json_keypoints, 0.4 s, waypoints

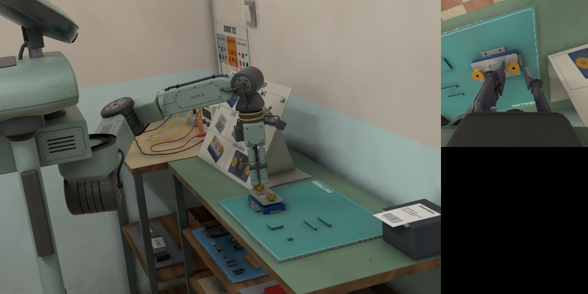R 655 137 77, 2 1 -100, 23 97 1, 37. Camera 111 -1446 638, 26 92 -27, 95 -30 -11
{"arm": {"points": [652.9, 135.5, 197.1, 648.6, 109.2, 76.7, 661.5, 164.2, 77.5]}}

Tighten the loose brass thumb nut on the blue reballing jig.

{"arm": {"points": [608.5, 122.7, 247.8, 659.1, 91.3, 134.3, 639.0, 179.2, 136.9]}}
